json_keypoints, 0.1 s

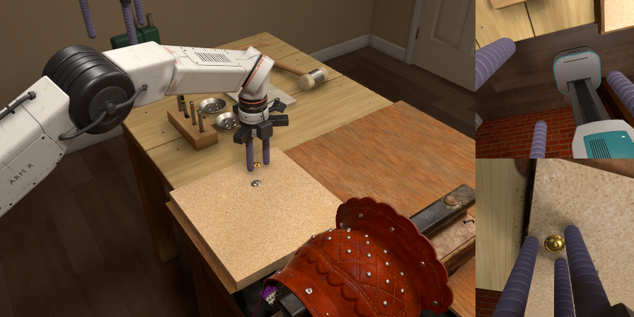R 765 -79 42, 0 0 -100, 86 -50 0, 36. L 568 129 359, 0 0 -100, 0 -100 0, 116. Camera 309 -824 740, 38 69 -62, 85 -52 -6
{"right": {"points": [765.3, -78.7, 162.0, 740.9, -64.6, 42.0, 789.3, -92.7, 42.0]}, "left": {"points": [567.9, 128.8, 479.0, 567.8, 60.9, 359.0, 567.7, 196.9, 359.0]}}

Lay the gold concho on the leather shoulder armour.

{"right": {"points": [765.4, -79.2, 159.9, 746.7, -68.7, 40.0, 783.1, -89.9, 39.8]}, "left": {"points": [568.4, 128.5, 478.8, 568.4, 60.6, 358.7, 568.3, 196.6, 358.9]}}
